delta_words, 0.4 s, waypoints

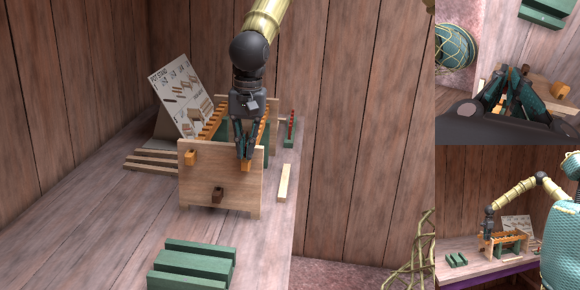R 68 408 913, 0 100 -1, -97 0 22, 9. Base. Camera 621, 0 40 92, 100 0 0

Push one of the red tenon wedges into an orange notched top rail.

R right 1 down 6 tipaway 0 close 9 B500500499
